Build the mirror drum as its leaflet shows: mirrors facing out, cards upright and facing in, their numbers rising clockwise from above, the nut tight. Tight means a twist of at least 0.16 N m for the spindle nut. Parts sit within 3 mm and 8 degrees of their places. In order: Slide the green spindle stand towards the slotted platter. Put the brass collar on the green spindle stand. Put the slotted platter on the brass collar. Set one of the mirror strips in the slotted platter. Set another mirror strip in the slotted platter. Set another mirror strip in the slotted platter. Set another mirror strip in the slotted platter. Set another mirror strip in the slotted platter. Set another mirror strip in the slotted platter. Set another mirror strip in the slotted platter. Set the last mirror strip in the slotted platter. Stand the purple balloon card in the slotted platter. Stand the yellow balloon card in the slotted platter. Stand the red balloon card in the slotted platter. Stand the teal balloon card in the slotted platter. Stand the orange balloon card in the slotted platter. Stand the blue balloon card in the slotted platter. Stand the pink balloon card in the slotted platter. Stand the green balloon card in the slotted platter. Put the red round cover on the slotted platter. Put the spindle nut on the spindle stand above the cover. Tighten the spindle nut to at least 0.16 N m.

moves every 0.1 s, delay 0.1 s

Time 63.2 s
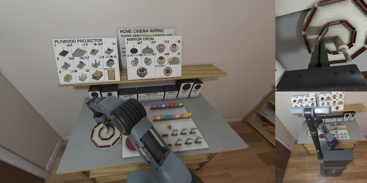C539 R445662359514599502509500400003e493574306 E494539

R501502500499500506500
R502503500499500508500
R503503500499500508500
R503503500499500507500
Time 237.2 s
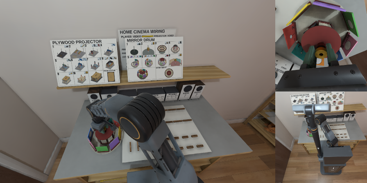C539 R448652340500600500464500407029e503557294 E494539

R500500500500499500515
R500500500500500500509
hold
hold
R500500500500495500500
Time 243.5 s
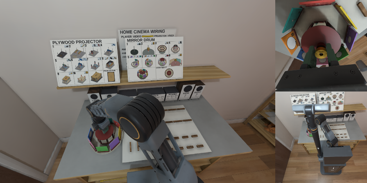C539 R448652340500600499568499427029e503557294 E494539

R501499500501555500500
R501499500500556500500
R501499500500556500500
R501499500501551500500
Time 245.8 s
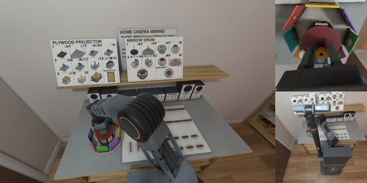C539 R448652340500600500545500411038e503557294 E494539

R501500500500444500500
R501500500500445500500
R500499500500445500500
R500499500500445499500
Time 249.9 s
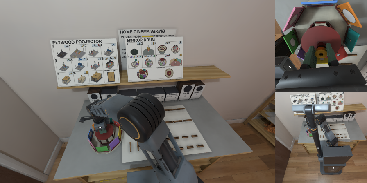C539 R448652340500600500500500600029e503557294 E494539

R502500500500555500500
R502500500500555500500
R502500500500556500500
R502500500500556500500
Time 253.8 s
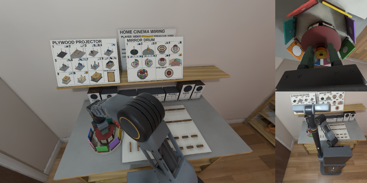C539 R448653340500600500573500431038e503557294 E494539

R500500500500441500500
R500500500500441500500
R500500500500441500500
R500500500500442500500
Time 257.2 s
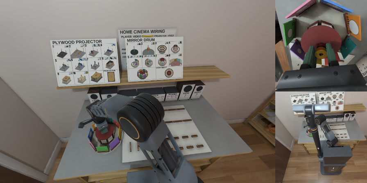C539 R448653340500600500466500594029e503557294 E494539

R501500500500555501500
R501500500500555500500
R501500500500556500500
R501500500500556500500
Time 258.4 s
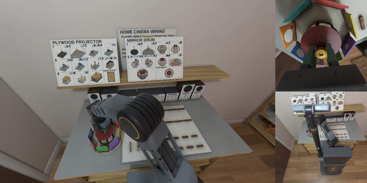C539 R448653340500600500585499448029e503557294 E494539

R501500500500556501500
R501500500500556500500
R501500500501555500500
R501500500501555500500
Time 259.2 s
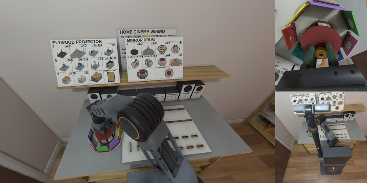C539 R448653340500600500453500412029e503557294 E494539

hold
R501500500500500500500
hold
hold
R501500500500500500514
R501500500500500500509
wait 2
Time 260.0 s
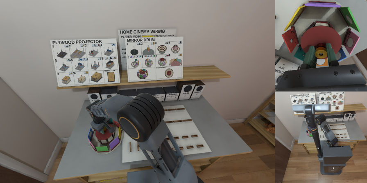C539 R448653340500600500451500413029e503557294 E494539

hold
hold
R500500500500495500500
R500500500500475500500
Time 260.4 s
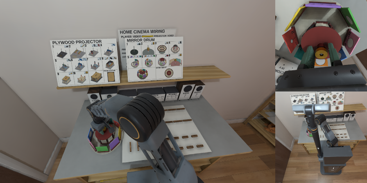C539 R448653340500600500451500413038e503557294 E494539

R500500500500454500500
R500500500500444500500
R500500500500442500500
R500500500500441500500
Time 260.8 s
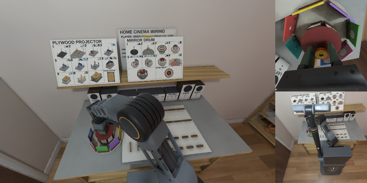C539 R448653340500600500517500401038e503557294 E494539

R500500500500441500500
R500500500500441500500
R500500500501442500500
R500500500501442500500
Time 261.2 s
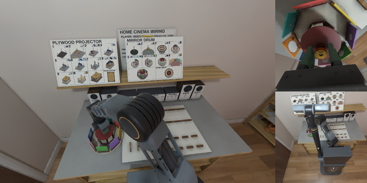C539 R448653340500600500586500449038e503557294 E494539

R500499500500441499500
R500500501500440499500
R500500500500442500500
R500500500500441500500
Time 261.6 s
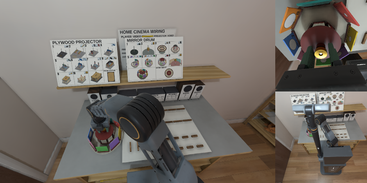C539 R448653340500600500594500534038e503557294 E494539

R500500500500441499500
R500500500500442499500
R500500500500442500500
R501500500500441500500
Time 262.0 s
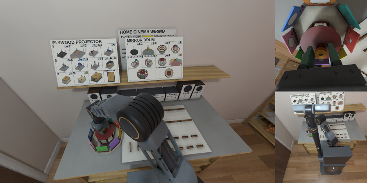C539 R448653340500600500545500589038e503557294 E494539

R500500500500441500500
R500500500500441500500
R500500500500442499500
R500500500500442499500
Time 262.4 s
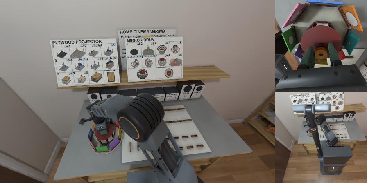C539 R448653340500600500460500592038e503557294 E494539

R500499500500441500500
R501500500500441500500
R501500500500446500478
R500500500500465500500
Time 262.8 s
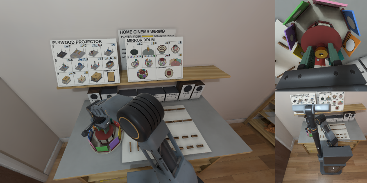C539 R448653340500600500402500518038e503557294 E494539

hold
hold
hold
R501500500500500500500
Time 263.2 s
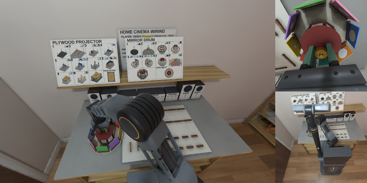C539 R448653340500600500400500498029e503557294 E494539

hold
hold
R501500500500524500500
R501500500500547500500
R501500500500556500500
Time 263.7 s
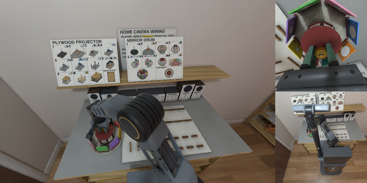C539 R448653340500600500405500531029e503557294 E494539

R501500500500557500500
R501500500500557500500
R501500500500557500500
R501500500500558500500
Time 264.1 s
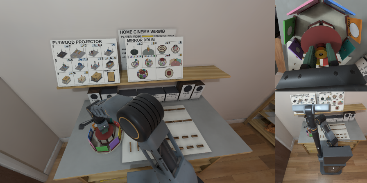C539 R448653340500600500459500591029e503557294 E494539

R501500500500557501500
R501500500500557501500
R501500500500557500500
R501500500500558500500
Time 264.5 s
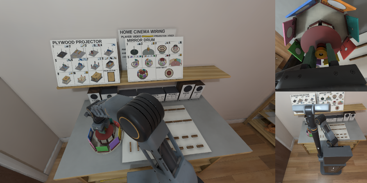C539 R448653340500600500541500591029e503557294 E494539

R501500500500558500500
R501500500500557500500
R501500500500557500500
R501500500500557500500
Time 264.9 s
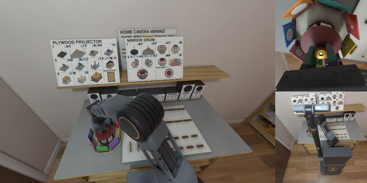C539 R448653340500600500596500530029e503557294 E494539

R501500500500557500500
R501500500500557500500
R501500500500553501500
R501500500500534500500
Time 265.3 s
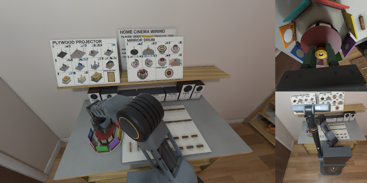C539 R448653340500600500587500450029e503558294 E494539

hold
hold
hold
R501500500500508500500
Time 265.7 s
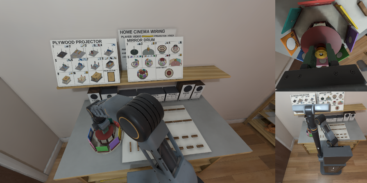C539 R448653340500600499581499441029e503558294 E494539

R501500500500516500500
R501500500501519500500
R501500500501519500500
R501500500500519500500
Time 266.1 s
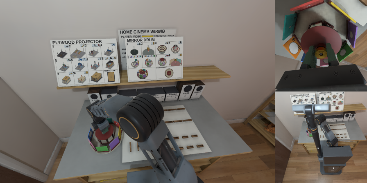C539 R448653340500600500563500422029e503558294 E494539

R501500500500519501500
R501500500500519500500
R501500500500519500500
R501500500500519500500
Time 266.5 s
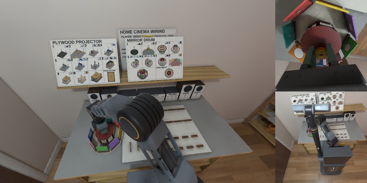C539 R448653340500600500540500408029e503558294 E494539

R501500500500518500500
R501500500500515500500
R501500500500510500500
R500500500500498500500
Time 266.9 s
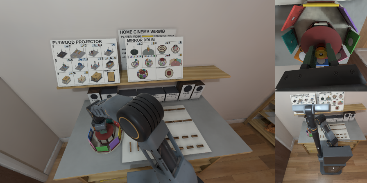C539 R448653340500600499522499402029e503558294 E494539

hold
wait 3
R500500500500499500517
hold
hold
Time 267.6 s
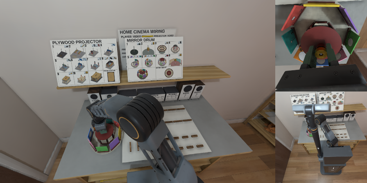C539 R448653340500600499525499403029e502558294 E494539

hold
hold
hold
R500498500500499500500
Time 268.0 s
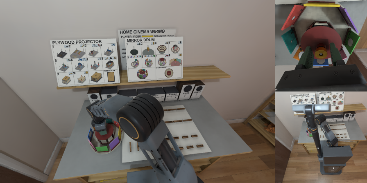C539 R448653340500600499525499403046e502558294 E494539

R500493500500497500500
R500485500500493500500
R501475499500488500500
R501468496500482500540
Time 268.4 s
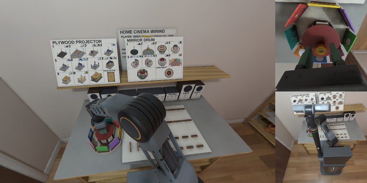C539 R448649340500600499532499405046e504557293 E494539

R500466488500474500540
R500468479500466500540
R500469471500460500540
R500469468500457500540
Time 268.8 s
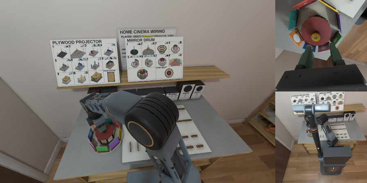C539 R448635333500600500569500427047e509551287 E494539

R500471469500458500540
R501474472500462499533
R501479476500469499500
R500483481500475500500
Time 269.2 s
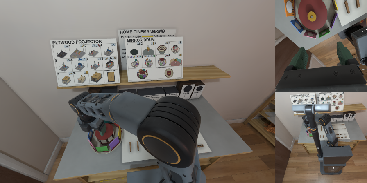C539 R448623320500600500598500479083e516546278 E494539

R500488488500483500500
R500493492500489500500
R500497496
hold
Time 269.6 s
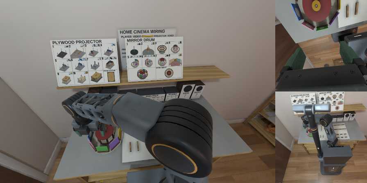C539 R448618315500600501600500502094e519545275 E494539

hold
hold
hold
hold
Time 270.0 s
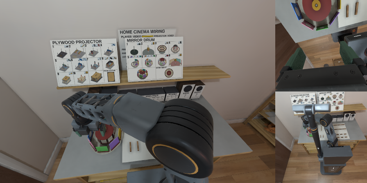C539 R448618315500600501600500502094e519545275 E494539

hold
hold
hold
hold
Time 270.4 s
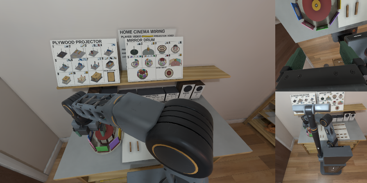C539 R448618315500600501600500502094e519545275 E494539

done
